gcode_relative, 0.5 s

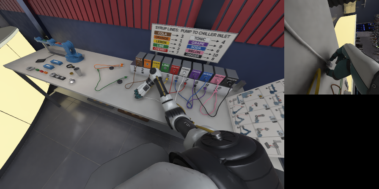R 534 -213 14, 49 41 -77, -65 76 -1, 14, tips 15 26 124, 15 68 125, 6 43 74, -10 40 66, -22 39 59. Base. Head -25 48. Camera 79 -37 600, 58 -28 -76, -42 -91 1

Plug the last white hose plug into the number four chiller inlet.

G91 G1 X0.5 Y0.4 Z-0.8 A0.0 B0.0 C0.0 S2.7
M100 (thumb) -1.0 6.9 0.1
M100 (index) 1.1 -10.0 0.2
